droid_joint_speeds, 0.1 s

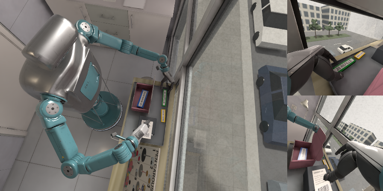R joints 50 52 -26 104 93 -67 -13, 508 -214 229, 4 37 -93, 66 69 30, 52, tips 15 1 124, 15 92 125, 6 43 74. L joints 51 18 -28 52 81 -56 -4, 623 112 46, -18 -70 -69, -97 25 0, 25, tips 16 -19 124, 15 -74 125, 6 -43 74. Torso joints 331. Base. Camera 513 -334 1082, -4 33 -94, 98 18 3

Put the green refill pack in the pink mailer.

[0.00, 0.00, 0.00, 0.00, 0.00, 0.00, 0.00, 0.45, 0.000, 0.000, 0.000, 0.000, 0.000, 0.000, 0.000, 0.000, 0.000, 0.04, -0.16, 0.06, -0.39, 0.10, 0.06, -0.33, 0.77, 0.000, 0.000, 0.000, 0.000, 0.000, 0.000, 0.000, 0.000, 0.000, 0.000, 0.000, 0.000, 0.00]
